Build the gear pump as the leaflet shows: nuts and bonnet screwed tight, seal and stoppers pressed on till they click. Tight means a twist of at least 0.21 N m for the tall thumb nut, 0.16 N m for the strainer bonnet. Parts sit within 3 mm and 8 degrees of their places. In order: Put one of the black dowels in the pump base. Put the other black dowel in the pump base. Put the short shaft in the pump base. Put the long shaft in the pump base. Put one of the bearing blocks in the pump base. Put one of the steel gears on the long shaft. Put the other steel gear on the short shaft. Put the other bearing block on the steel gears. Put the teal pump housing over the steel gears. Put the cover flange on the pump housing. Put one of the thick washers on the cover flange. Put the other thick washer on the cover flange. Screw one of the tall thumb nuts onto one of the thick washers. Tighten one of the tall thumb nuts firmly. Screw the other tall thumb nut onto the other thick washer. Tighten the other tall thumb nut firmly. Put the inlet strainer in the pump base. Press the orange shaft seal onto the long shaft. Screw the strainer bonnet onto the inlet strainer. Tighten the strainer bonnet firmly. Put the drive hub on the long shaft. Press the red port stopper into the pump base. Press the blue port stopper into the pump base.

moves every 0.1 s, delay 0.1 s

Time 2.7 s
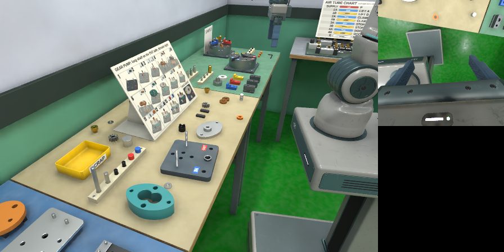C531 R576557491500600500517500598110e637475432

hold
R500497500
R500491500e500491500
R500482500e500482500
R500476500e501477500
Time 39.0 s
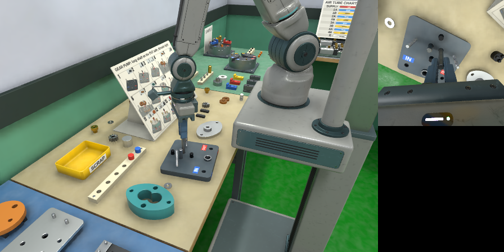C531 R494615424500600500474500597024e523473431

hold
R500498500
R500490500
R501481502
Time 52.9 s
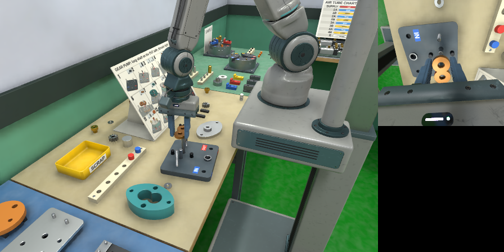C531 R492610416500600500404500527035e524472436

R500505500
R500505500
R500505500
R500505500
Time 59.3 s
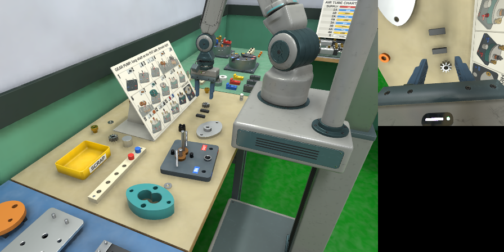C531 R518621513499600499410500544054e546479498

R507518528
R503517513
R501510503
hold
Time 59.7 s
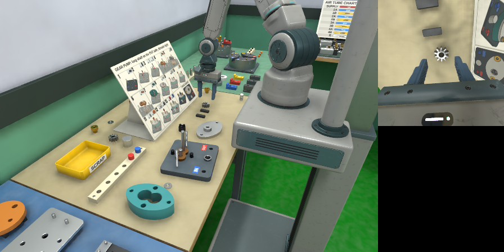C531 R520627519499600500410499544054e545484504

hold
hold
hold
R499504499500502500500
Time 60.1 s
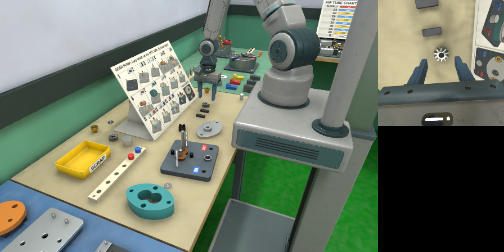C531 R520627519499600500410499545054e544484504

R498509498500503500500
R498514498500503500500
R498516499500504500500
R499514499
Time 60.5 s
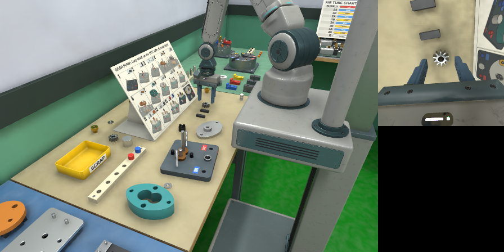C531 R519633518499600500413499549054e540488505

R500509500
R500504499
hold
R500500500
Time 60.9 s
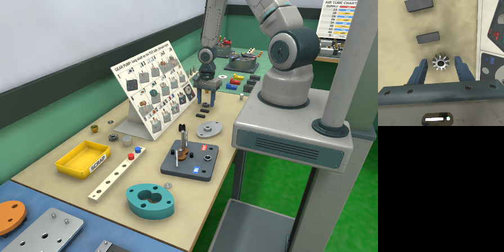C531 R519634518499600500413499549054e538490506

R500500500500500500486
hold
R500501500
hold
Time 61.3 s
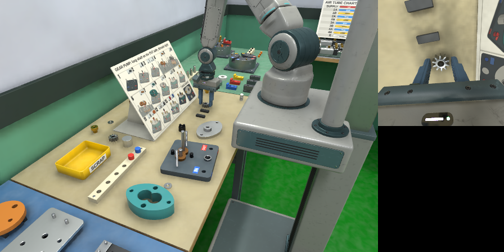C531 R519634518499600500413499549040e537490506

hold
R500499500500500500485
hold
hold
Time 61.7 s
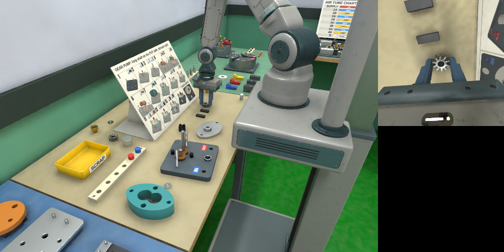C531 R519634518499600500413499549033e538490506

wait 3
R500491500
R500480499
R499469493
R496464483
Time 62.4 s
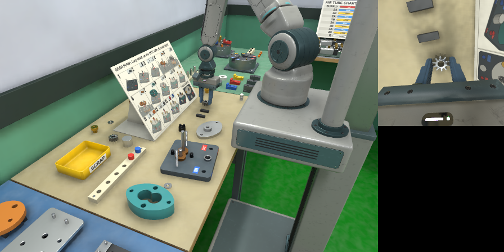C531 R519627517499600500413499549033e542484503

R490469465
R485478448500501499500
R482486439
R482489436499501500500
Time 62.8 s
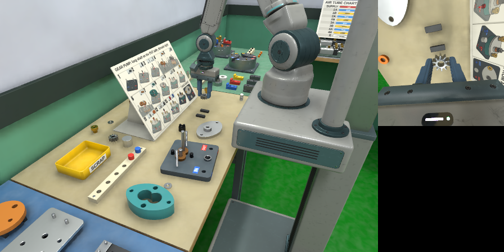C531 R513617498500600501413500550033e539474487

R483490436499502500500
R484489437
R483490436500501500500
R482490437499501500500e491492454
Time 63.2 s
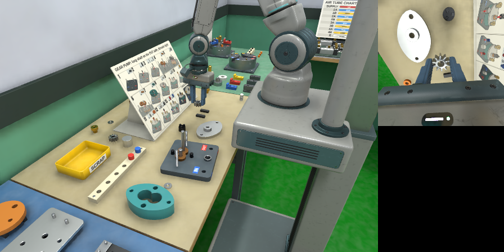C531 R507613474500600500414500552033e533470468

R483490437499501500500e494493456
R482489437499501500500e497495460
R483489437500501500500e498496463
R483490437500501500500
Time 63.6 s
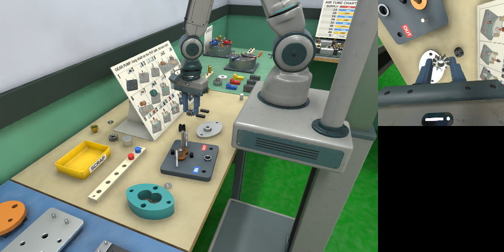C531 R498608444500600500415500553033e531467450

R484491441
R486492448499501500500
R490495463
R493499476
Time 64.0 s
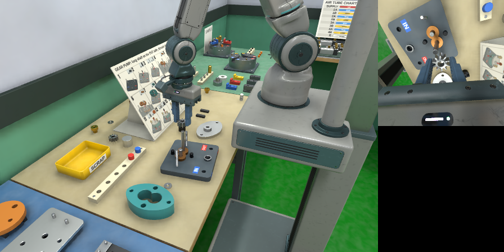C531 R492605423500600500416500554033e530468439

R497500489
hold
R500499500
hold
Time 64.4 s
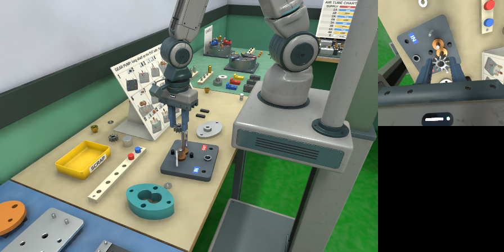C531 R492605420500600499416501554033e529468437

hold
R501501502
R502502504
R503502505
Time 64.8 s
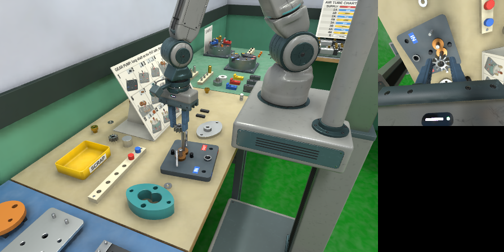C531 R492605421500600499416500554033e529468438

R503502505
R503502505
R503502505
R503502505
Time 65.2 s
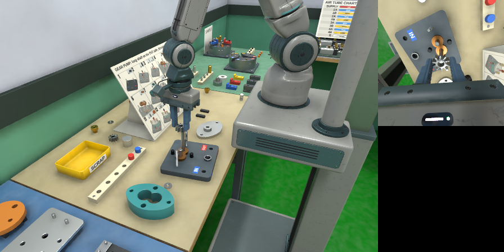C531 R493606422500600499416500554033e529468438

R503502504
R502503504
R502503504
R501504503
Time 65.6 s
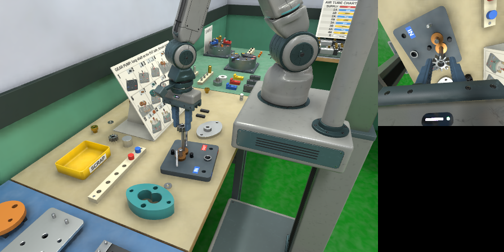C531 R494607424500600499416500554033e528469439

R501505501
R500506500
R500506500
R500505500
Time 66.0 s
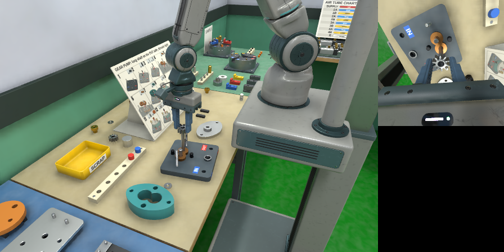C531 R494610424500600499416501554033e526470438

R500505500
R500505500
R500505500
R500505500
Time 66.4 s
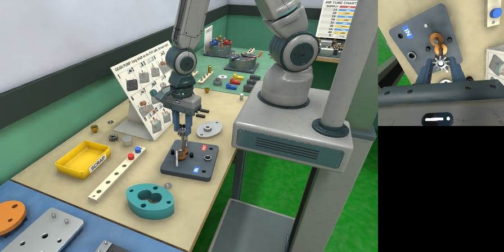C531 R494612424500600499416501554033e524471438

R500506500
R500506500
R500505500
R501505500
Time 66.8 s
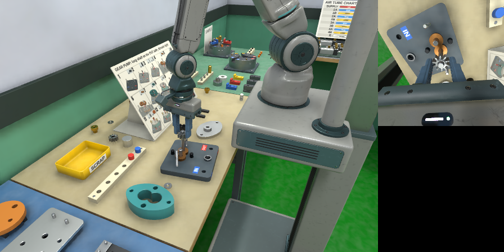C531 R494615424500600499416500554033e522473437

R501505500
R500505500
R500505500
R500506500
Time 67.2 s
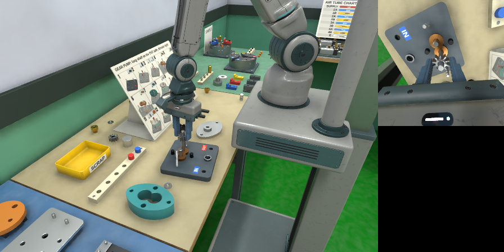C531 R494617424500600499416500554033e520474436

R500506500
R500505500
R500505500
R500505500
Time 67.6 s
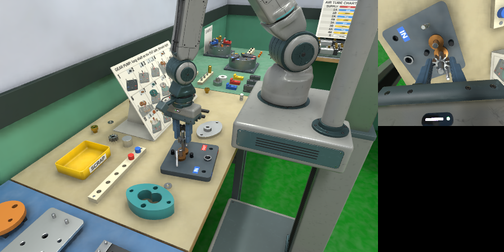C531 R494619424500600499416500554033e518476435

R500505500
R500505501
R500505501
R500506500
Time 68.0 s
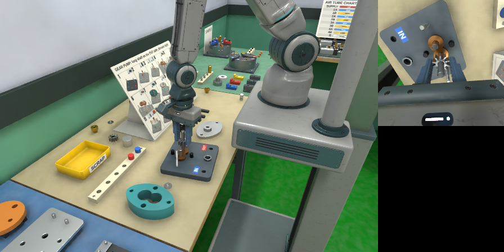C531 R494621424500600499416500554033e516478434

R500506500
R500505500
R500505500
R501505500
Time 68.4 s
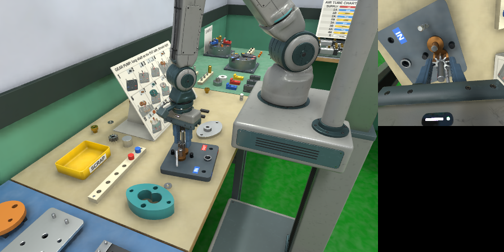C531 R494624424500600499416500554033e514480433

R501506500
R500505500
R500505500
R500505500
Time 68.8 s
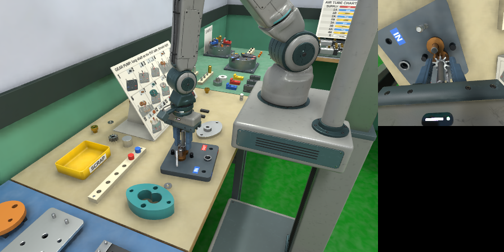C531 R494626424500600499416500554033e512482432

R500505501
R500503501
hold
hold
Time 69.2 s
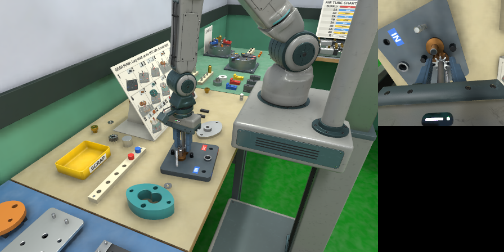C531 R494628424500600499416500554033e511483432

hold
R501501500500500500514
R501501500500500500508
hold
hold
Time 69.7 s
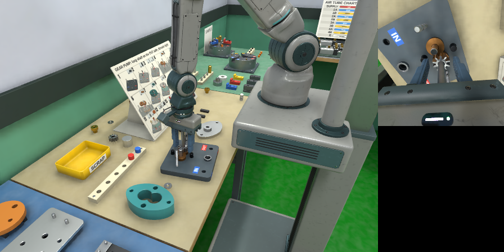C531 R494628424500600499416500554041e511483431

R500494500
R500485500
R500474500
R500465500
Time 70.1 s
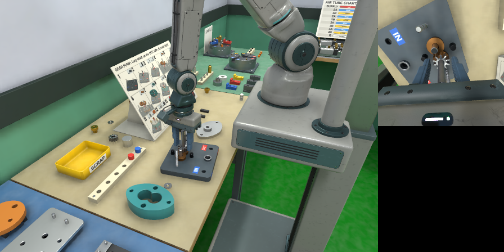C531 R494622424500600499416500554041e516478434

R498461501500501500500
R496460502500504500500
R486466505500514500505
R471475510499529501500
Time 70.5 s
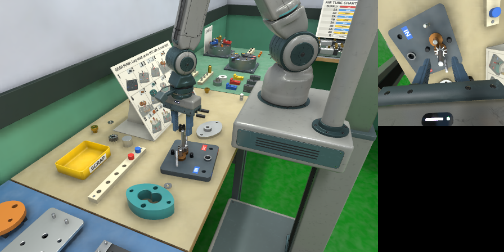C531 R493607425499600499419500558043e529468439

R460485514499540501500
R459491515499544501500
R463494514499545501500
R465495513500545502500
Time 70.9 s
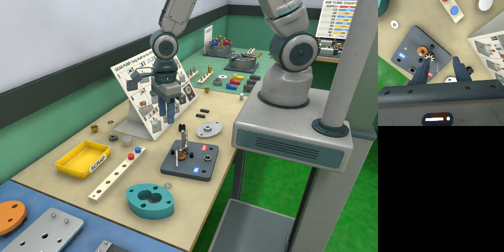C531 R478601430498600499463500593046e527470439

R466496513500545502500
R467496512500545502500
R469496513500545502500
R469496513501545502500
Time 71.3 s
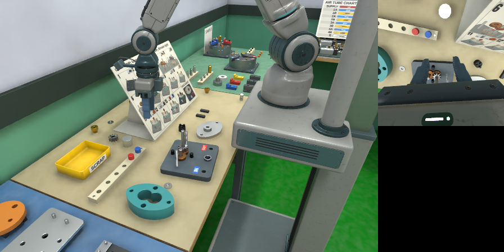C531 R464599436495600501528500596046e522473434

R468496513501545502500
R468496512501545501500
R468495513501545501500
R467495513502545501500
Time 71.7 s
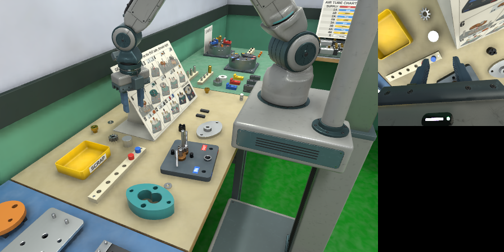C531 R450598441496600505581500559046e515480428

R465496514502545501500
R463496515502545501500
R465504514502540501500
R470518512501531501500
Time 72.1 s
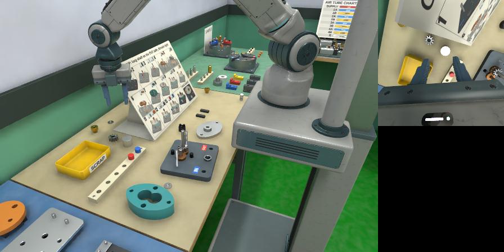C531 R434597448501600510600500491046e505491422

R480532508501519500500
R491541505500508500500e481531497
R498545501500502501500e485527497
R501547500
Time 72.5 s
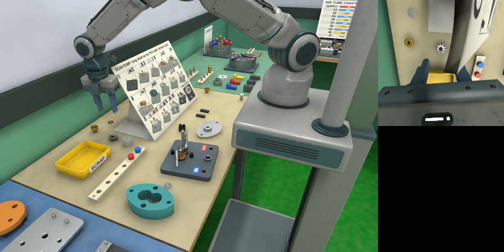C531 R428610450503599510596500473046e496505422

R501541500
R500531501
R500518500
R501508500
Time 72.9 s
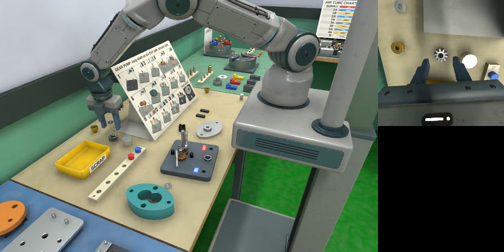C531 R429626450503599510596500473046e493513422

hold
hold
hold
R499504500500499500500
R499509501500498500500
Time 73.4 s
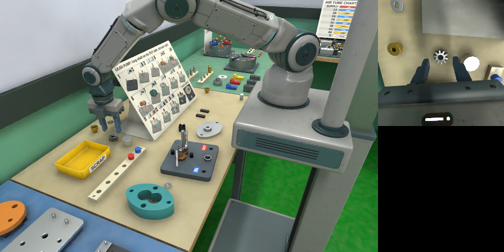C531 R428627450502600510597501474046e492513422

R500514501500497500500
R500515501500496500500
R500512501
R500509501
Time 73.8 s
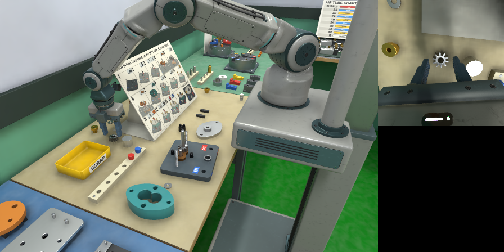C531 R428632450502599510598500478046e491517423

hold
hold
hold
R500500500500500500494
